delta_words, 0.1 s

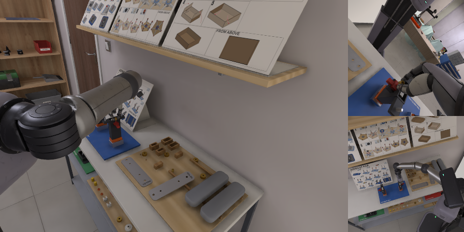R -252 475 842, 0 100 1, -76 1 -65, 1, tips 14 30 105, 13 50 106, 6 37 56, -9 35 49. Base. Camera 655, 3 47 88, 100 -5 0

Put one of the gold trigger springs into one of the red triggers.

R left 1 down 1 close 1t501507498i501493498m500500500r500500500 B500500500
